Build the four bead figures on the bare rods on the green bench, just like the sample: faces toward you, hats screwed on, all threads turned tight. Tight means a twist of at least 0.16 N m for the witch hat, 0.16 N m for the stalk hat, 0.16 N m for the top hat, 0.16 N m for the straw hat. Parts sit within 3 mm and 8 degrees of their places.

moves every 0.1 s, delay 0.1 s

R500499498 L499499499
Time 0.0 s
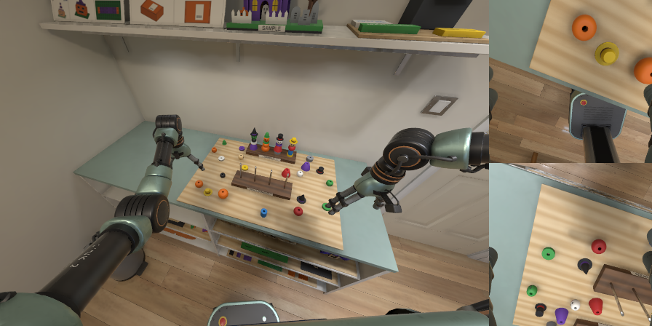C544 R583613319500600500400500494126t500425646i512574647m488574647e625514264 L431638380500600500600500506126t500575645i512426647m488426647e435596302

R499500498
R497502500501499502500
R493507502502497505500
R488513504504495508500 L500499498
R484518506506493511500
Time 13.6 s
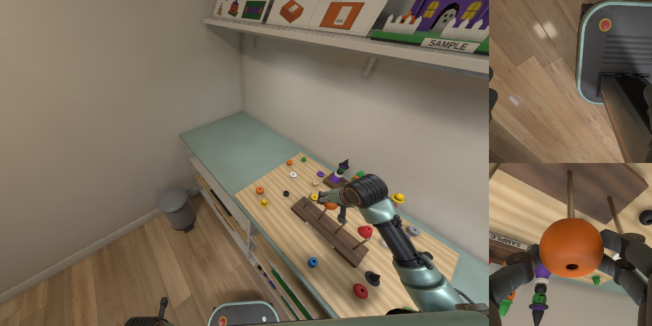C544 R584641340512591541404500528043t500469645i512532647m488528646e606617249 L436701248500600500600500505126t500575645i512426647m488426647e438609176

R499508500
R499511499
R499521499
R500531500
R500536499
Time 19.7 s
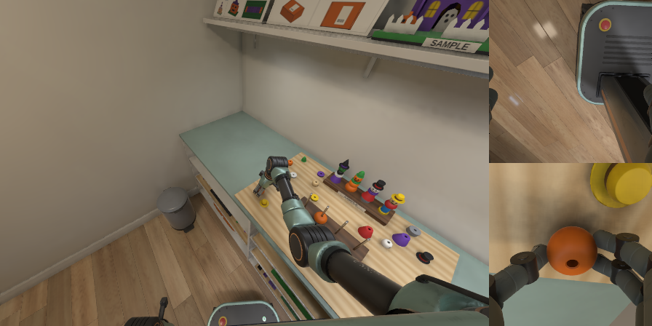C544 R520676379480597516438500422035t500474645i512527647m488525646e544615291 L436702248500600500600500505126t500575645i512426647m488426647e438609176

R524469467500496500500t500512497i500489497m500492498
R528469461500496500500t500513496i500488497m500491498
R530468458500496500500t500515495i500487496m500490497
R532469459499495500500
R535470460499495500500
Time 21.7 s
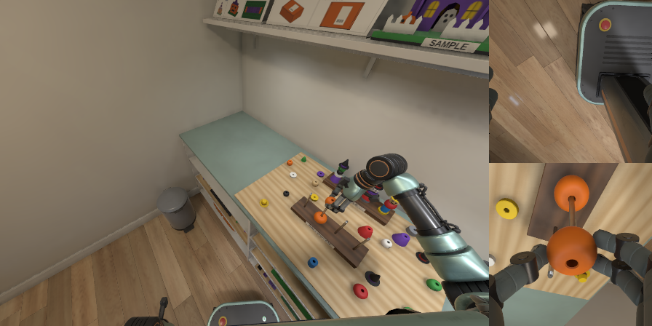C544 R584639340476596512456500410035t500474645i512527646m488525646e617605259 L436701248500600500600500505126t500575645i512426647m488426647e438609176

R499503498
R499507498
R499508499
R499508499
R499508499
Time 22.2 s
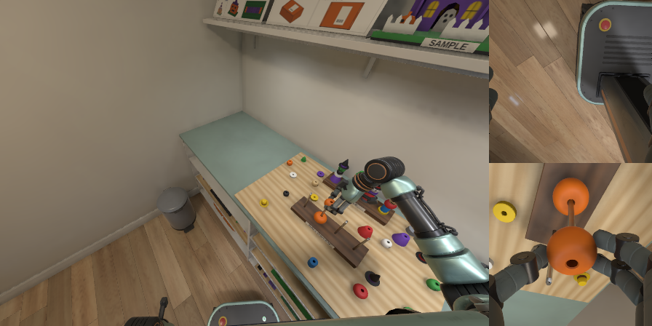C544 R584642339476596512456500410035t500474645i512527646m488525646e616606258 L436701248500600500600500505126t500575645i512426647m488426647e438609176

R500513499
R500523500
R500531499
R500534499500500499500
R500531499
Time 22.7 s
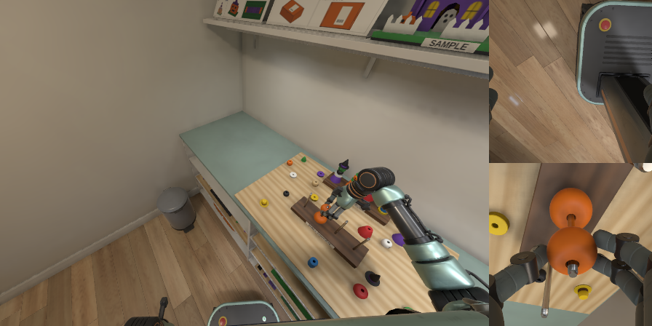C544 R584654339476596512456500410035t500474645i512527647m488525646e612611256 L436702248500600500600500505126t500575645i512426647m488426647e438609176

R500521499
R500510499m500493498
R500503499t500509498m500494498
hold
hold
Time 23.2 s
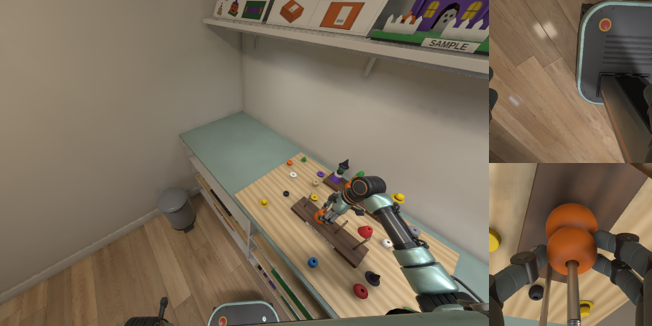C544 R583662339477597512456500410035t500474645i512527647m488525646e607616254 L436702248500600500600500505126t500575645i512426647m488426647e438609176

Ri500492498
R500498500t500504499i500497499m500498499
Rt500499500i500501500m500501500
R500495499t500498500i500502500m500502500
R500484499t500497500i500503500m500503500
R502472499500502500500t500496500i500504500m500504500
R512463498500510501500t500490500i500510500m500510500
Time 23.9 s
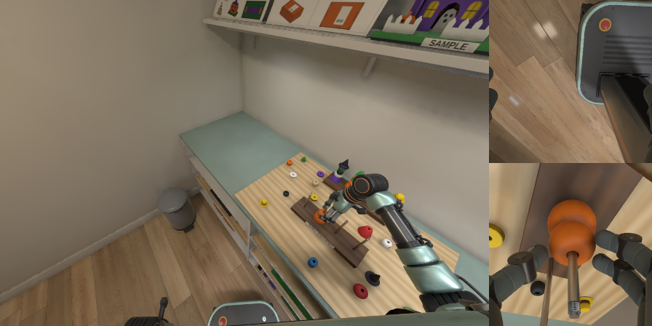C544 R584658339477597512455500411041t500471645i512530647m488528646e609614255 L436701248500600500600500505126t500575645i512426647m488426647e438609176

R525460496500519501500t500489500i500510500m500511500
R539467494497527500500
R547480493494532498500m500505500
R552486494491535496500t500498500
R553488495489536494500
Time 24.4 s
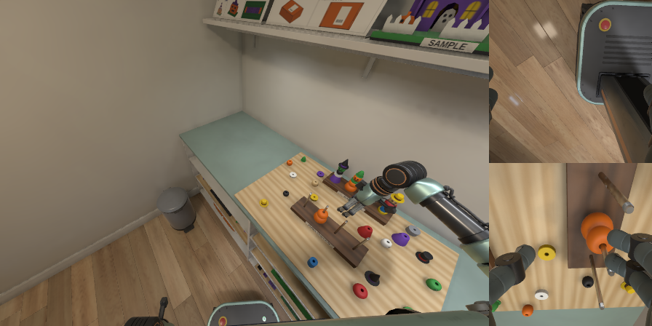C544 R603642337486598514421497439062t500460645i512540647m488539646e629590252 L436701248500600500600500505126t500575645i512426647m488426647e437609177

R553489495489536493500
R553490494491536492500
R555489493493536491500
R555489493496536491500
R553489493498536491500
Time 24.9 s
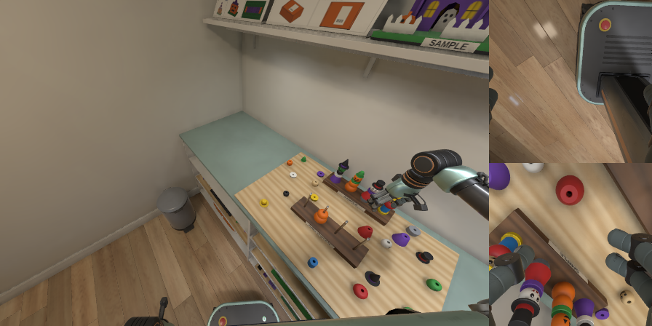C544 R633637334504600501400504503063t500459645i512540647m488539646e633579254 L436701248500600500600500505126t500575645i512426647m488426647e437609176

R553490493500536490500
R552490493502535489500
R553490493504536489500
R553491493506536489500
R552495494508535488500
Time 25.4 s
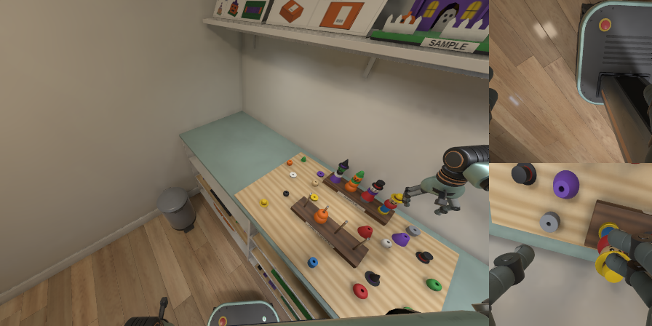C544 R663632331521598496427519566063t500459645i512540647m488539646e634574255 L436701248500600500600500505126t500575645i512426647m488426647e437609176

R546510494510534488500
R539526494513533488500
R525541496514531489500
R510551498514525490500
R501557500512514493500
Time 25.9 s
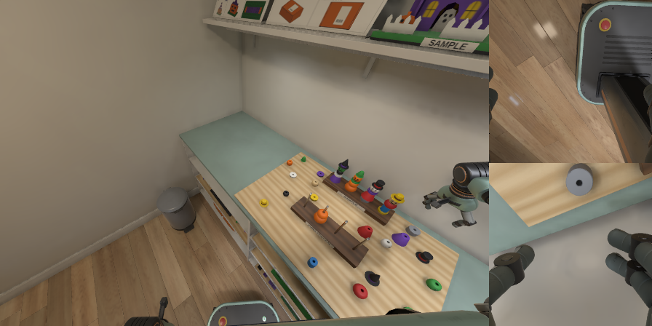C544 R684645328537593498483509598063t500459645i512540647m488539646e632581257 L435701248500600500600500505126t500575645i512426647m488426647e437609177

R498555500508503497500
R498546499504499499500
R498534499
R498518500
hold
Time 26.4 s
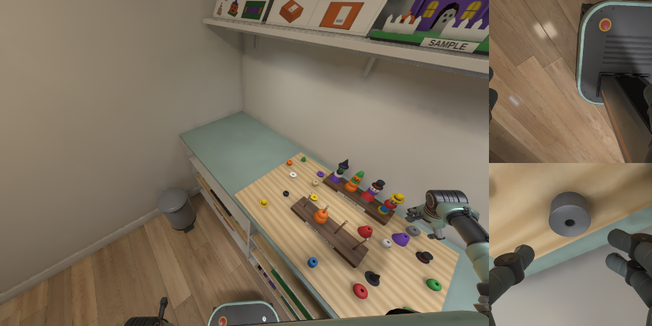C544 R684669328541591504490500599063t500459645i512540647m488539646e625595257 L435701248500600500600500505126t500575645i512426647m488426647e437609176

hold
hold
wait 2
R499498499
hold
hold
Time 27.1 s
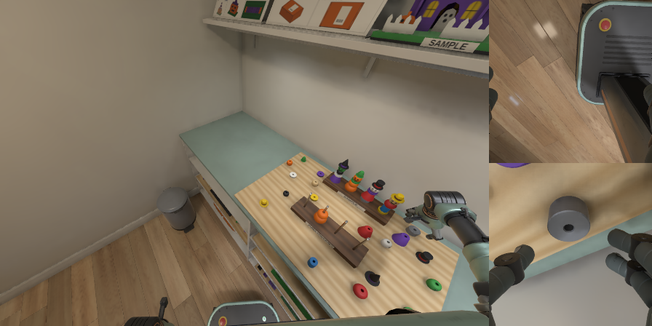C544 R684669328542591504489500599063t500459645i512540647m488539646e624596258 L435701248500600500600500505126t500575645i512426647m488426647e437609176

R499498500
hold
R499500499t500504500i500496500m500496500
R497509498t500512500i500488500m500488500
R496518498t500512500i500488500
R497519499t500512500i500488500m500488500
R498515499t500503499i500497499m500498500
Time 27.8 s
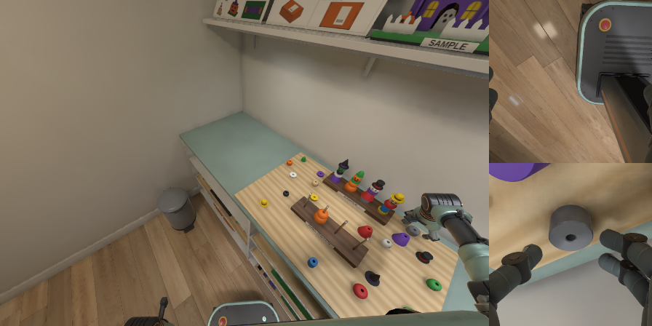C544 R684672328542591504490500599050t500466646i512533647m488533646e622598258 L436701248500600500600500505126t500575645i512426647m488426647e437609177

R499508500t500511497i500491498m500492499
R499502499t500520493i500485496m500486496
R499500499t500524491i500481494m500481494
Rm500483495
Ri500480494
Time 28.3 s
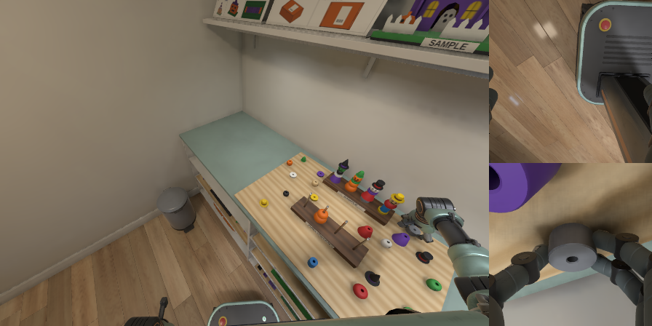C544 R684678328542591504489500599033t500476644i512526646m488524646e620601260 L436701248500600500600500505126t500575645i512426647m488426647e437609176

Rt500516495i500485497m500488497
hold
Rt500518494i500484496m500486496
R499497499t500520493i500482495m500485495
R496486497500503499500i500483495
R492473493500509499500t500516495i500485496m500487497
R482466485500522500500t500512497i500488497m500491498
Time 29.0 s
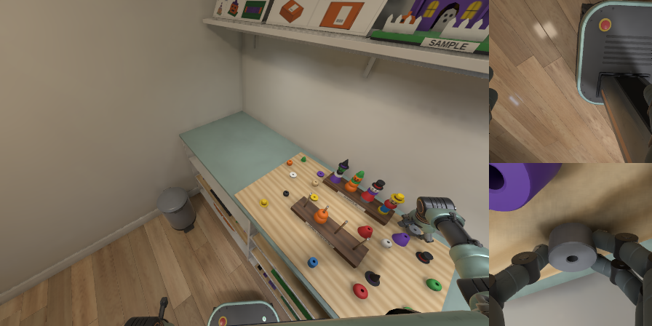C544 R683676327542591504491500600032t500475645i512526646m488524646e621600258 L436701248500600500600500505126t500575645i512426647m488426647e437609176

R472465477500535500500t500513496m500490497
R465466476500542500500t500515495i500486496m500489496
R461468480500544500500t500517494i500485496m500488496
R456472488500545500500t500518494m500487496
R452477495500544501500
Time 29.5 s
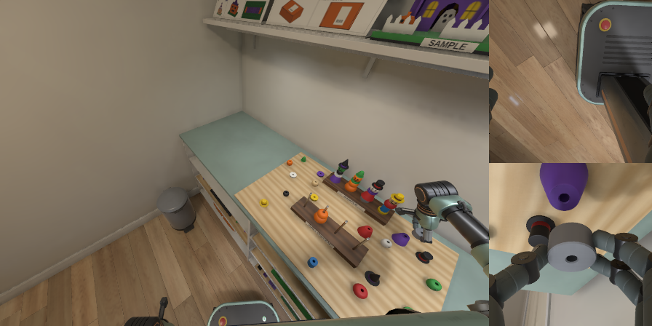C544 R668659317537591479550499587033t500475645i512526646m488524646e628592253 L436701248500600500600500505126t500575645i512426647m488426647e437609177

R450482501504542502500m500488497
R451484505508540502500
R451486506510541503500
R451487506509542505500
R450487507506544507500
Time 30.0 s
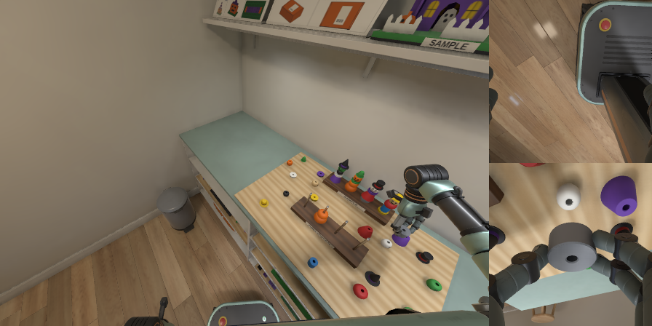C544 R642650317512594469596496526033t500475645i512526646m488524646e627592256 L436701248500600500600500505126t500575645i512426647m488426647e438609176

R449487509502545508500t500516494i500486496
R449487510498545508500
R450487509494543507500
R450487508492542505500
R452488508492539503500
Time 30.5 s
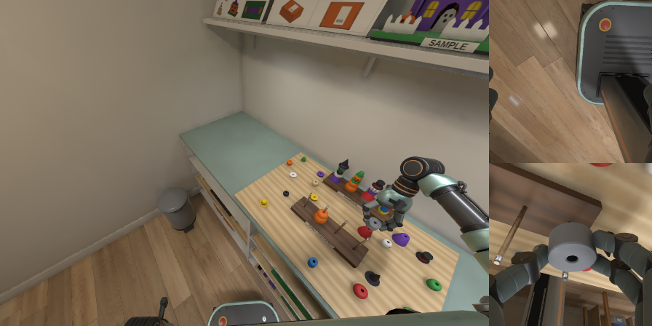C544 R614643321477594474585506448033t500475645i512526646m488524646e627592257 L436701248500600500600500505126t500575645i512426647m488426647e438609176

R459490506493533501500t500515496i500487497m500489497
R469492504494524500500t500517495i500485496m500488496
R484495502497513500500t500514496i500487497m500490497
R494498501t500511497i500490498m500492498
hold
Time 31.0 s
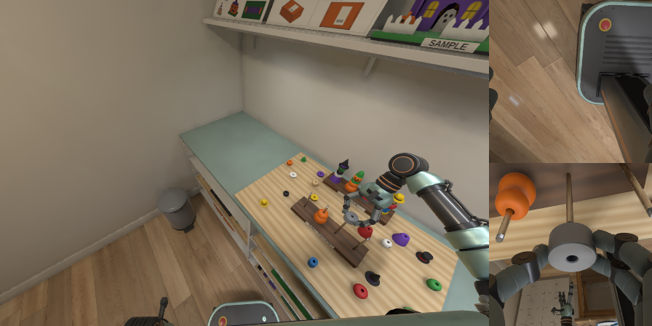C544 R596639324464591479549500413033t500475645i512526646m488524646e625595258 L436701248500600500600500505126t500575645i512426647m488426647e438609176

Rt500511497
Rm500493498
hold
R499501499t500510497i500491497
R500505498
R500508498
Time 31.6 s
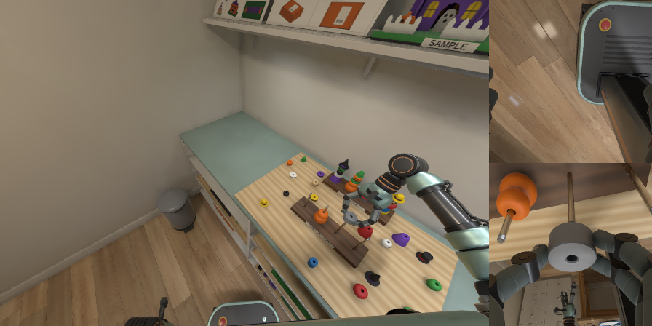C544 R596639324463591480548500412033t500475645i512526646m488524646e625596258 L436701248500600500600500505126t500575645i512426647m488426647e438609176

R499508499
R499508500
R499508500
R499515499
R499526499
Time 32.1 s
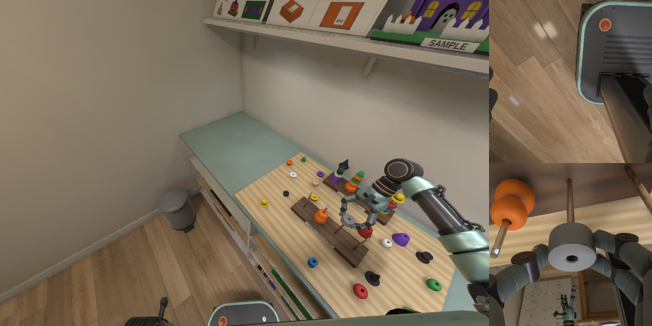C544 R596645324463591479548500412033t500475645i512526646m488524646e623598257 L436701248500600500600500505126t500575645i512426647m488426647e438609176

R499534499
R499537500
R500536500t500512496i500489497m500491497
R499536499
R499530499t500511497i500490498m500492498
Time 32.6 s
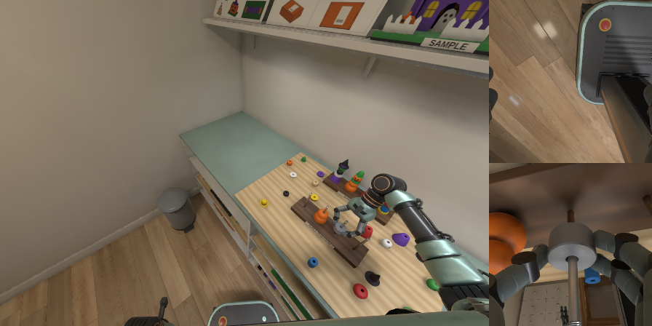C544 R596664324463590479548500412033t500475645i512526646m488524646e615608257 L436701248500600500600500505126t500575645i512426647m488426647e438609176

R499519500
R500508500t500513496i500488497m500490497
Rt500511497i500489498m500492498
Ri500490498
Rt500513496i500489497m500490497
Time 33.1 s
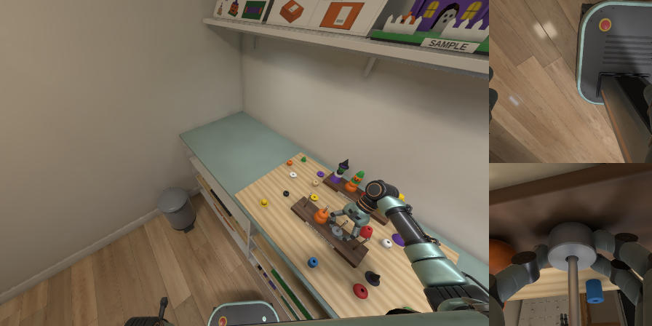C544 R596671324463591480548500412033t500475645i512526646m488524646e611612257 L436702248500600500600500505126t500575645i512426647m488426647e438609177

Rt500511497i500490498m500492498
hold
Rt500508498i500493499m500494499
Rt500503499i500497499m500498499
R500498499t500499500i500501500m500501500
Rt500498500i500502500m500502500
R499496500t500497500i500503500m500503500
R499487500t500496500i500504500m500504500
R499476499t500492500i500507500m500508500
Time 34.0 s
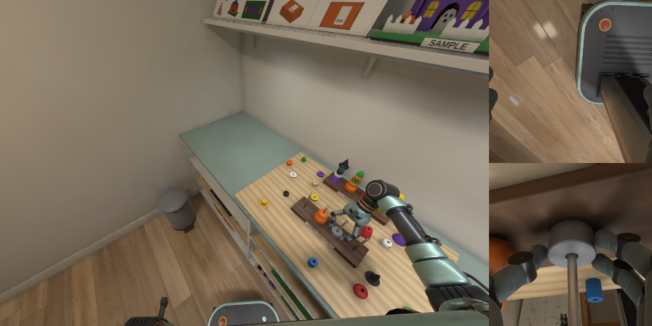C544 R596670324463591480548500412039t500471645i512529647m488527646e611612257 L436701248500600500600500505126t500575645i512426647m488426647e438609176

R499464499
R499456499
R499453499
R499454499
R499461500
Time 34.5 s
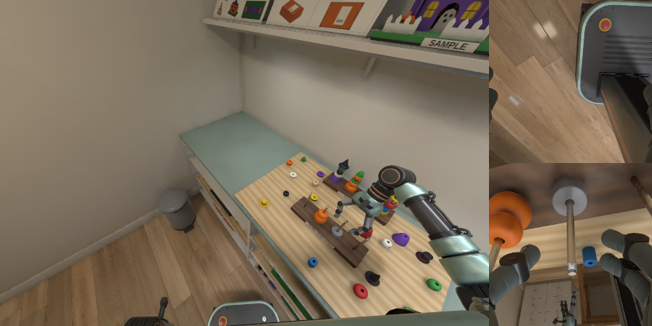C544 R596649324464591480548500412053t500464645i512535647m488534646e620602257 L436701248500600500600500505126t500575645i512426647m488426647e438609176

R499470500
R499484500
R500494499
hold
hold
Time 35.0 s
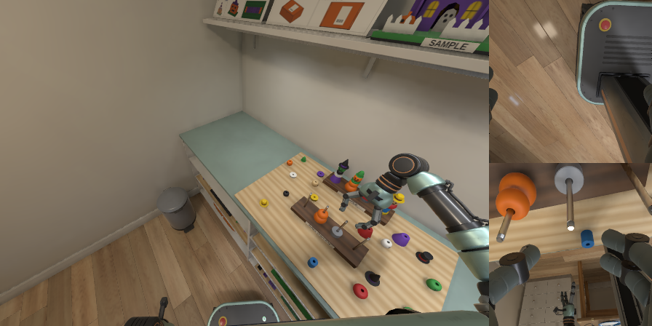C544 R596639324463591480548500412053t500464645i512535647m488534646e625595257 L436701248500600500600500505126t500575645i512426647m488426647e438609176

R499499500
hold
Rt500498501i500502501m500503501
Rt500488503i500512503m500512503
Rt500478504i500525503m500523503
Rt500469500i500528500m500533500
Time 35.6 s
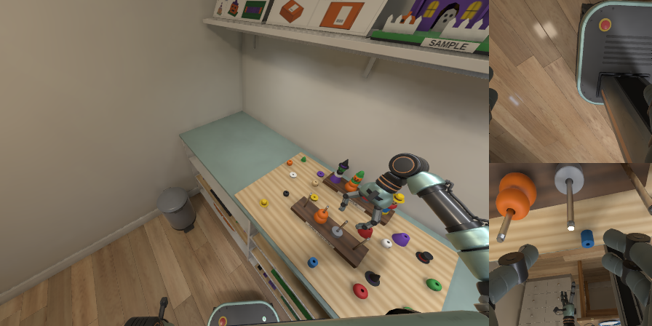C544 R596639324463591479548500412061t500460647i512539648m488538648e625595258 L436701248500600500600500505126t500575645i512426647m488426647e438609176

Rt500474498i500526497m500524498
Rt500485497i500517497m500517497
Rt500491497i500509498
Rt500495498
Rt500498499
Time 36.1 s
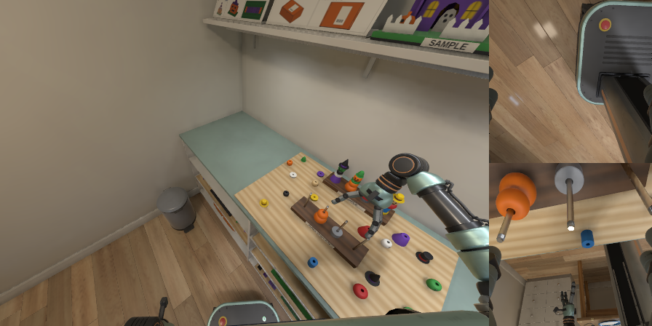C544 R596639324463591479548500412126t500427646i512573647m488573647e625595258 L436701248500600500600500505126t500575645i512426647m488426647e438609176

R507498499501502499500t500509500i500492500m500492500
R520496497502505497500t500513500i500488500m500488500
R536493495501507495500t500512499i500490499m500489499
R548491495498509492500t500508499i500490499m500490499
R554490496495510491500t500506500i500489500m500489500
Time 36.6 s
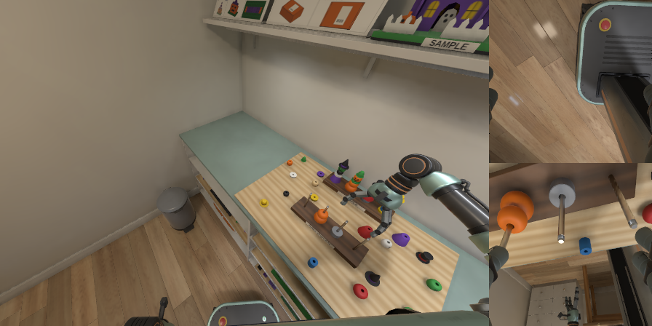C544 R605638323466592483542499409108t500437646i512562647m488562647e631585254 L436701248500600500600500505126t500575645i512426647m488426647e438609176

R554490496494510490500t500506500i500488500m500488500
R554489496495511490500t500506500i500488500m500488500
R554490495497512491500t500507500i500489496m500488496
R556490495497512490500t500507500i500488490m500488490
R555491495496511490500t500508500i500494493m500494493
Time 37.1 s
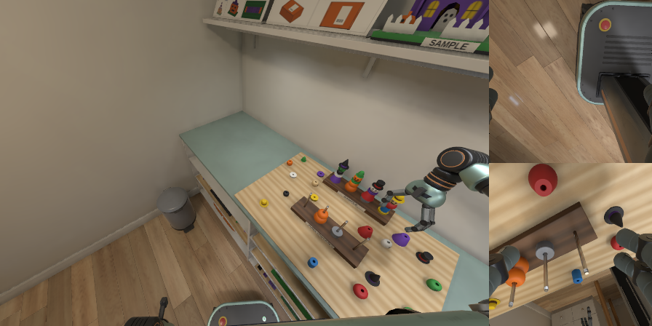C544 R635633321478596481521486403081t500447645i512545646m488545646e635572254 L436701248500600500600500505126t500575645i512426647m488426647e438609176

R552500496498512490500t500509496i500496493m500496493
R548515496502513489500t500509493
R535532496505513489500t500508491i500498498
R520545496506513488500t500505501i500496499m500496499
R508554498508510490500t500498503i500499500m500501500
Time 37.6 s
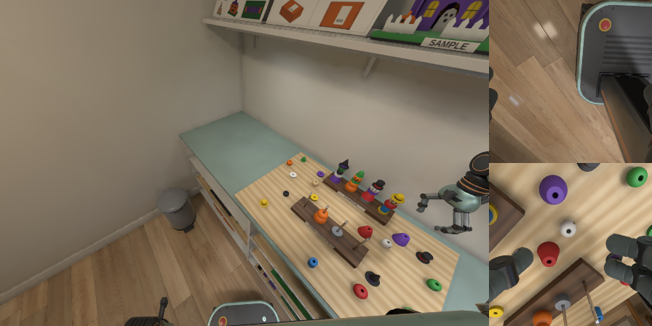C544 R662638319491598485495484401058t500460639i512536636m488536636e634575256 L435701248500600500600500505126t500575645i512426647m488426647e437609176

R501555499511505494500t500501496i500501500m500501500
R499551499510501497500t500504497i500499500m500499500
R499539499505500499500t500501496i500501500m500501500
R499525500t500500497
R498511501
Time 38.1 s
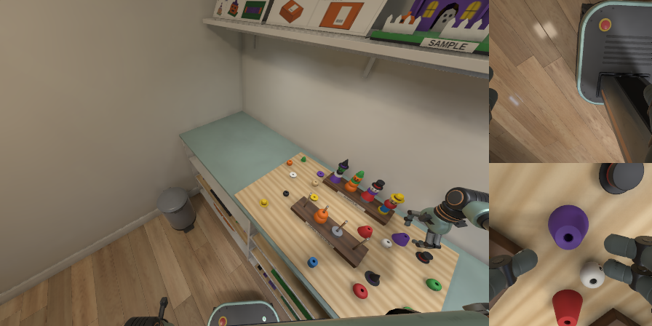C544 R665665319500600499485499401054t500464637i512535636m488535636e631584251 L435701248500600500600500505126t500575645i512426647m488426647e437609177

Rt500500499
hold
hold
R501513499
R501527500499500500500
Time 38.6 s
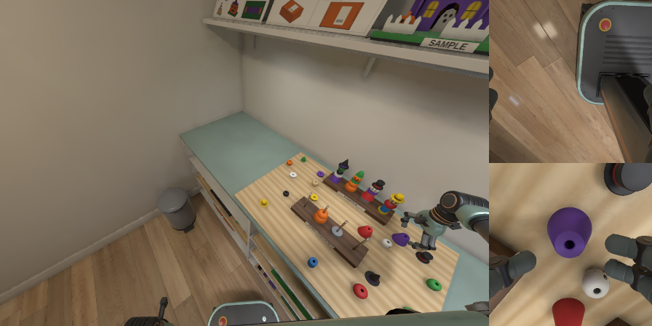C544 R664669319500600500485500401056t500463635i512535636m488536636e630587251 L436701248500600500600500505126t500575645i512426647m488426647e437609177

R499529501
R498521501
R499514499
R499509498
R499504499
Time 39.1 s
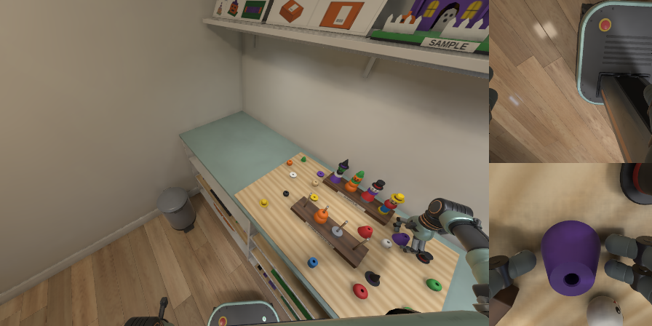C544 R665681319499600499485498401056t500463635i512535636m488536636e623597257 L436701248500600500600500505126t500575645i512426647m488426647e437609176

R499503499
hold
Rt500499501
hold
hold
R499504498t500504496i500495495m500495495
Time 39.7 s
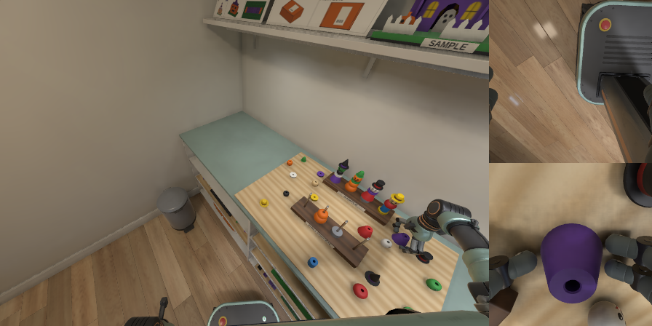C544 R665682320500600499485499401055t500464634i512536636m488536636e623598258 L436702248500600500600500505126t500575645i512426647m488426647e438609177

R499506498
R499505498i500496496m500495496
Rt500503499i500496499m500496499
Rt500503500i500495500m500495500
Rt500503500i500495500m500495500
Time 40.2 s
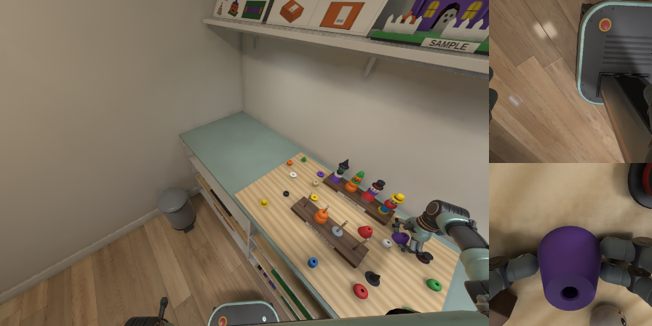C544 R665683320500600499485499401046t500467629i512530631m488530631e623598258 L436701248500600500600500505126t500575645i512426647m488426647e438609176

Rt500498502i500495500m500499500
Rt500501501i500499499m500499499
R499500500t500505500i500497499m500497499
R499496500t500508499i500495498m500495498e499496501 L500495500e500495500
R499488499e499488501 L500487500e500487500
R499478499t500507497i500494498m500494498e500480500 L499479499e500480500
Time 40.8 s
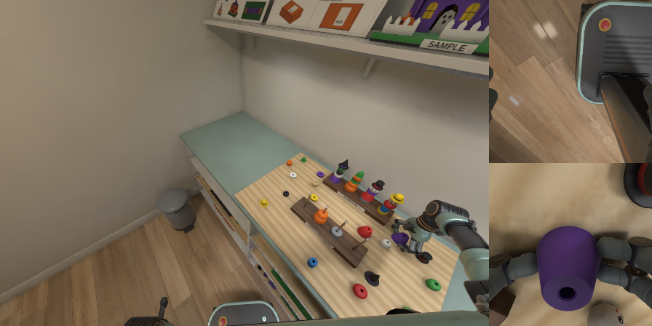C544 R665684319500600499485499401042t500468630i512527631m488528630e622599258 L436701248500600500600500505126t500575645i512426647m488426647e437609176

R499471499e502476498 L499474499e499477499
R499472499e503476498 L498475499e499478499
R499476499e501478499 L499478499e500479499
R499480499e499480501 L499480500e501480500
R499484500e497482504 L500484500e501481502
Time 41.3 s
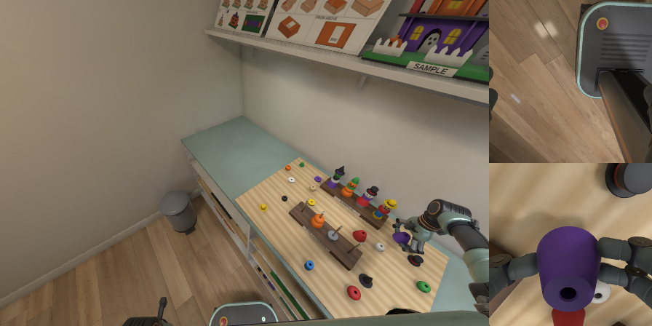C544 R665682319500600499485499401042t500468630i512527631m488528630e623599258 L436700248500600500600500505126t500575645i512426647m488426647e437609176

R499491500e497489504 Le501488502
L499499500
hold
hold
hold
